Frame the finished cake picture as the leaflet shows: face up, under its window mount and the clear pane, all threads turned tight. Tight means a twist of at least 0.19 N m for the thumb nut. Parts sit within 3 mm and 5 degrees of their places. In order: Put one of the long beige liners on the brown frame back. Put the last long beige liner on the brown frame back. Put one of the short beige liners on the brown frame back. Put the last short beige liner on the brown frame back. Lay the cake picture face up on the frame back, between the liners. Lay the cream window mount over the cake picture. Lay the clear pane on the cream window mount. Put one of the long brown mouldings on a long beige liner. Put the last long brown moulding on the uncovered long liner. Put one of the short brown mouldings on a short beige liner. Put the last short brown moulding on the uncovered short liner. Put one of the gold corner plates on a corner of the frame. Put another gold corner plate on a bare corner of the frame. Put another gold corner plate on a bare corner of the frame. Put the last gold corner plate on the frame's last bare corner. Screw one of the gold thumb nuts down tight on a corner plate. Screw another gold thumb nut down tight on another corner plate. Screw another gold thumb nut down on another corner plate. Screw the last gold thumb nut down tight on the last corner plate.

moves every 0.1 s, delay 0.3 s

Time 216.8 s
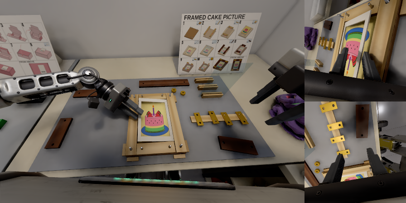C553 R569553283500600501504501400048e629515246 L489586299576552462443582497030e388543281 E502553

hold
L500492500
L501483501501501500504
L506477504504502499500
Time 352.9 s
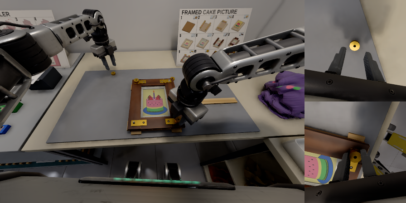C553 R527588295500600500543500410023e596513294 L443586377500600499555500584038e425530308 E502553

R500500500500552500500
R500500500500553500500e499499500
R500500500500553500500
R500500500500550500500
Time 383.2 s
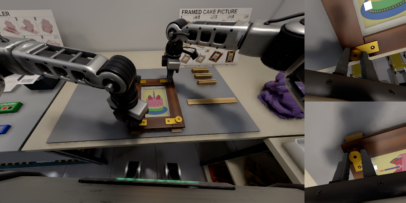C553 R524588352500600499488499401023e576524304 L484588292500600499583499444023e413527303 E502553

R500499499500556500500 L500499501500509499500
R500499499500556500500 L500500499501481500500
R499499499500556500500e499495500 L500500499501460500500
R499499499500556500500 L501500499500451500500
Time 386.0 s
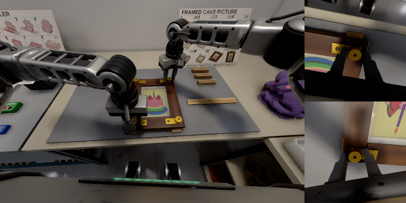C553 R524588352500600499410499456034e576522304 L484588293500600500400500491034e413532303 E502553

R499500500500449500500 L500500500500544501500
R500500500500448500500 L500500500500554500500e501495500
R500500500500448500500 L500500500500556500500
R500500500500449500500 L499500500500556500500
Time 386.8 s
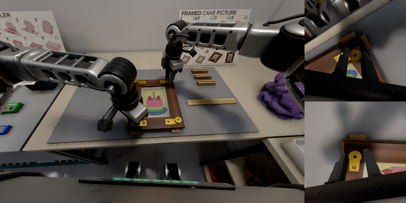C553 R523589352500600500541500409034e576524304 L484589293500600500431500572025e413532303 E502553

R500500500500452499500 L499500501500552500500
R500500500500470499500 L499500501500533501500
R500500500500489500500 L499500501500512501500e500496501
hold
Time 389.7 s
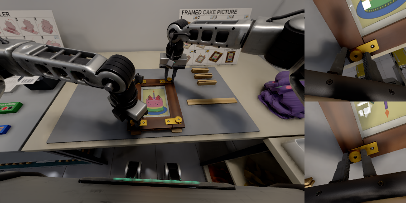C553 R524588352499600500401499514024e576521304 L484588293501600499587499450035e412528303 E502553

hold
hold
R499500500500521500500 L500500500500480500500
R499500500500538500500 L500500500500459501500
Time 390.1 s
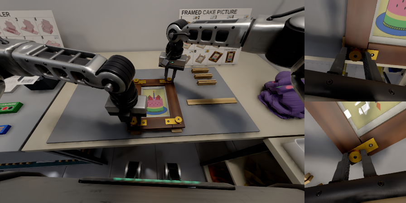C553 R524588352500600500404500528024e576521304 L484588293501600500600499494035e412528303 E502553

R499500500500532501500 L500500499500451501500
R499500500500518501500 L500500499501453500500
L500501500501470500500
L500501500500489500500
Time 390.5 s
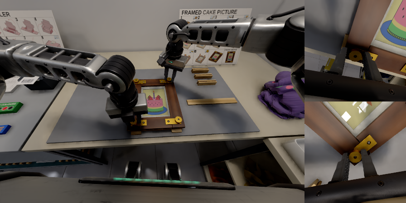C553 R524588352500600500415500553025e576520304 L484588293500600500597500524035e412529303 E502553

L500500500
hold
R500500501500504500500 L500500500500497500500
R500500501500520500500 L500500500500479500500e499499500
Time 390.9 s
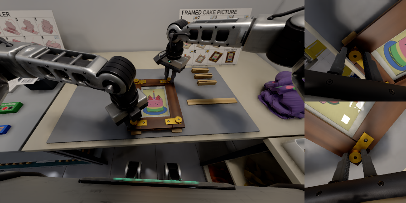C553 R524588352499600500424499565025e576520304 L484588293500600500576500564035e413530303 E502553

R499500501500534500500 L500500500500459499500
R499500500500529500500 L501500500500450499500
R499500500500518500500 L500500500500452500500e501501501
Re500499499 L500500500500470500500
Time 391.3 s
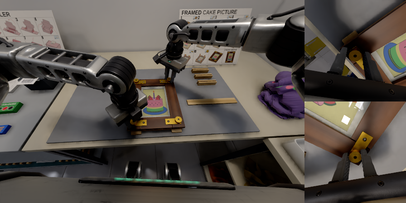C553 R524589352499600500433500574024e576520304 L484588293500600500568500574035e413530303 E502553

hold
hold
L500501500500500500500
hold
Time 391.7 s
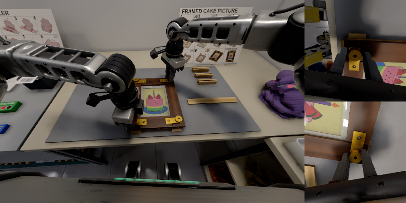C553 R523587352500600500457500590024e576519304 L484587293500600500511500599035e412529303 E502553

R500500501500502500514
hold
hold
hold
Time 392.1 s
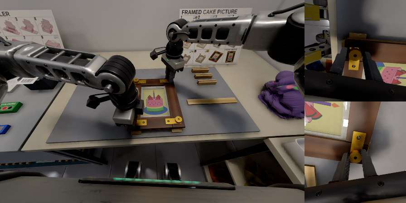C553 R523588352500600500457500590024e576519304 L484588293501600500510500599035e412529303 E502553

R500499500 L500500500500496500500
R500493500 L500500500500478500500
R502486499500499500522 L500500500500459500500
R511483496500494500500 L500500500500451500500
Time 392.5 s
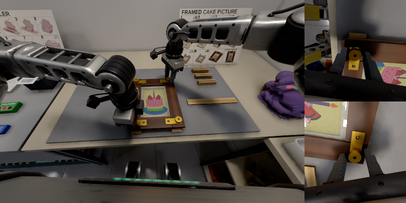C553 R523588352500600500458500591038e575519304 L484588293501600500510500599035e412529303 E502553

R521483493500489500500 L501500500500449500500
R528486492500486500500 L501500500500449500500
R531488491500483500500 L500500500500449500500
R532489490500482500500 L499500500500449500500
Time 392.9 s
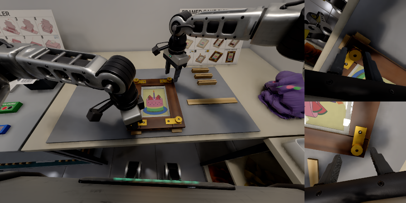C553 R527582351500600500453500588060e578516303 L484588293500600501452500588035e413530303 E502553

R532489490500483500500 L500500500500448500500e501501500
R532489491500483500500 L500500500500448500500
R532489491500483499500 L500500500499452500465
R533489490500483499500 L500500500499471500500
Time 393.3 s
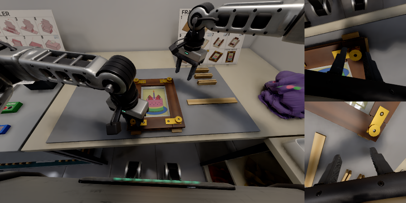C553 R540577347499600501432499574060e590514297 L484588293500600500405500530035e413533303 E502553

R532489490500483500500 L500500500500494500500
R531490491499484500500 L500500500501521501500
R528491492499485499500 L500500500500543500500
R521493494500489499500 L500500500500553500500e500493501
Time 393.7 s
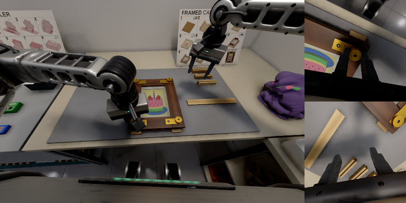C553 R554572343500600501416499554060e601512290 L484588293500600499403500476024e413534303 E502553

R512496496500493500500 L500500500500555500500
R506498498 L500500501500555500500
R503498499500499500500e501497499 L500500501500551500500
Re500497500 L500500501500532500500
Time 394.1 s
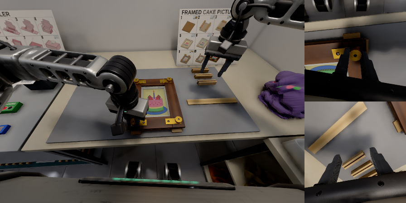C553 R564568340500600501407500537060e609512283 L484587293500600500407500537023e413532303 E502553

L500500501500512500500
R500501501
hold
L500500501500503500500
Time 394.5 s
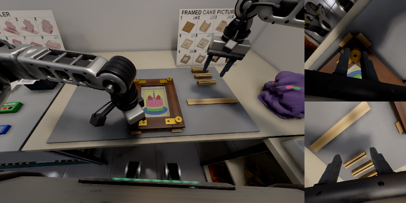C553 R566568339500600500406500535060e610512282 L484588293500600500444500583023e413531303 E502553

R500500500 L500500501500521500500
L501500500500542500500
L501500501500552500500
L501500501500554500500
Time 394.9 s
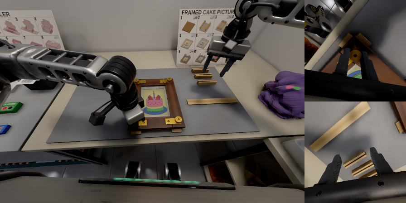C553 R566568339500600500406500535060e610512282 L484588293500600500450500587023e413531303 E502553

L500500501500555500500
L500500501500555500500e499495500
L501500501500555500500
L501500501500554500500
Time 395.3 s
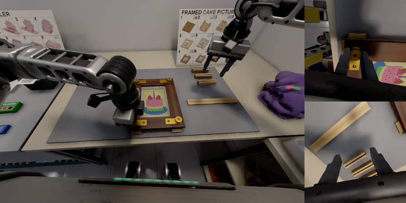C553 R566568339500600500406500535060e610512282 L484588293500600500524500597023e413530303 E502553

L501500501500551500500
L501500501500546500500
L501500501500532500500
L501500500500518499500
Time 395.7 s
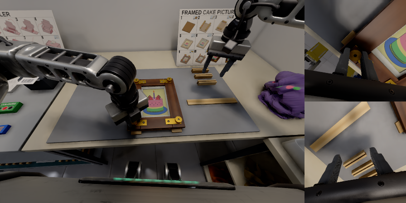C553 R566568339500600500406500535060e610512282 L484588292500600500586500551023e413529304 E502553

L501500500500509499500
hold
hold
L501500500500521500500e501494501
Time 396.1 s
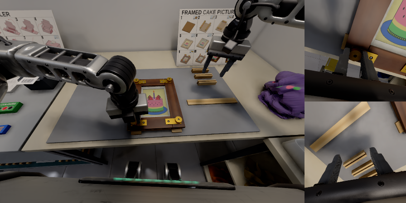C553 R566568339500600500406500535060e610512282 L484588293500600500599500514024e413529303 E502553

L501500500500538500500
L501500500500532500500
L501500500500518500500
hold
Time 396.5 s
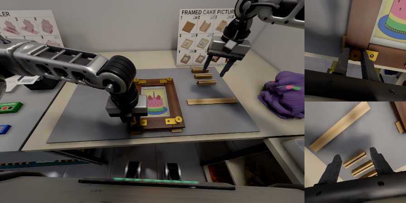C553 R566568339500600500406500535060e610512282 L484588293500600500600500494025e413528303 E502553

hold
hold
L500500500500520500500
L500500500500537500500
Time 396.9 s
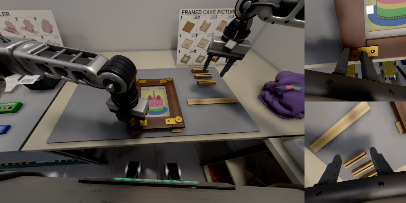C553 R566568339500600500406500535060e610512282 L484588293500600500596500471024e413527304 E502553

L500500499500530500500
L500500499500517500500
L500500500500509500500
hold
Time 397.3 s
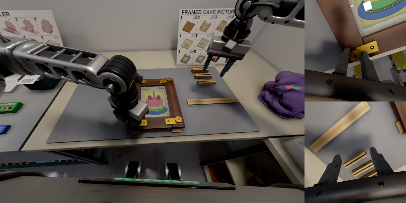C553 R566568339500600500406500535060e610512282 L484588293500600500582500443024e413527304 E502553

hold
L500500500500501500514
hold
hold
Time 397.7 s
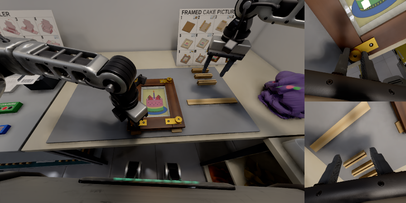C553 R566568339500600500406500535060e610512282 L484588293500600500576500435024e413527304 E502553

hold
L500499500
L500493500
L498486501500499500522
L489483506500495500500
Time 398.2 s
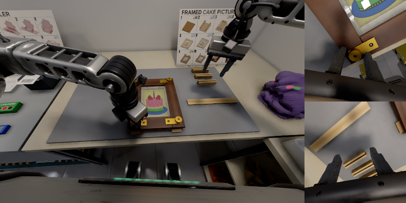C553 R566568339500600500406500535060e610512282 L484588293500600500575500434038e413527304 E502553

L480483513500489500500
L472486518500485500500
L469488520500483500500
L467489520500483500500
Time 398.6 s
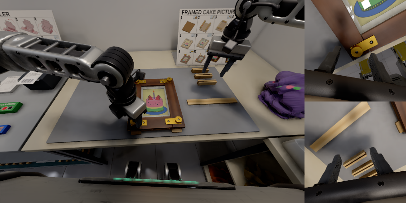C553 R566568339500600500406500535060e610512282 L482583294500600500577500437060e411524302 E502553

L468489520500483500500
L468489521500483500500
L467489521500483501500e481493479
L467489520500483501500
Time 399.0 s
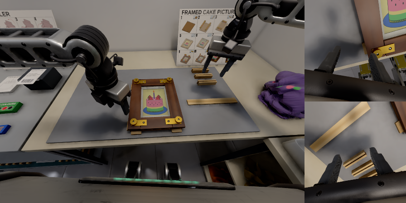C553 R566568339500600500406500535060e610512282 L469577302500600500590500457060e398522293 E502553

L468489520500483500500
L469490520500483500500
L472490518501485501500
L480493513501489501500
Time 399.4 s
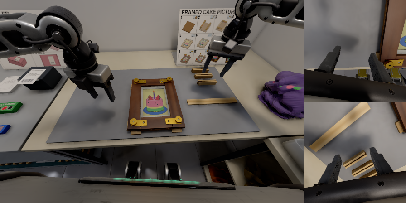C553 R566568339500600500406500535060e610512282 L455572311500600500598500482060e388520284 E502553

L488496508500493500500
L493498504
L496499502500499500500
hold
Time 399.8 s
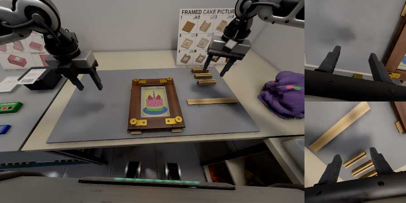C553 R566568339500600500406500535060e610512282 L444568318500600500600500502060e384520278 E502553

hold
hold
hold
hold
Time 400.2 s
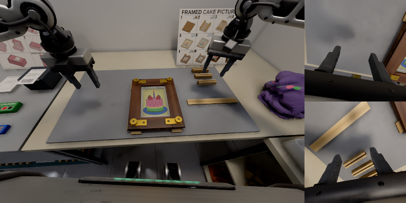C553 R566568339500600500406500535060e610512282 L442568320500600500600499506060e384520277 E502553

hold
hold
hold
hold
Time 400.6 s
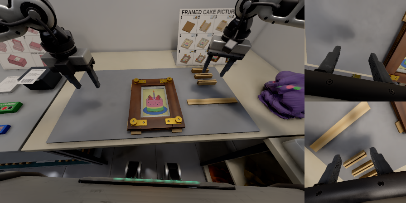C553 R566568339500600500406500535060e610512282 L442568320500600500600500506060e384520277 E502553

hold
hold
hold
hold
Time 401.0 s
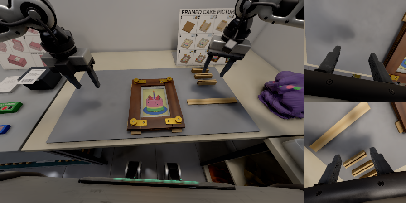C553 R566568339500600500406500535060e610512282 L442568320500600500600500506060e384520277 E502553

done
